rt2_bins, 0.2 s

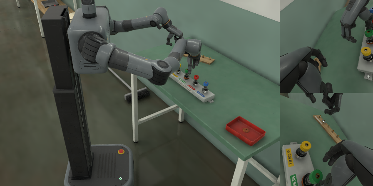R 590 118 91, -1 0 -100, 35 94 -1, 50, tips 16 8 124, 26 75 125, 6 75 124, -13 40 67. L 521 302 148, 1 0 -100, -98 19 -1, 25, tips 17 -18 108, 27 -75 109, 6 -44 74, -13 -40 66. Base. Camera 249 -1311 946, 2 81 -58, 100 -3 -1

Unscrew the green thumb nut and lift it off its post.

0 126 137 128 128 128 128 151 127 131 128 128 128 128 128 128 128 128 128 128 128 128 128 128 128 128 188 128 128 128 128 128 128 128 128 128 128 128 128 128 128 128
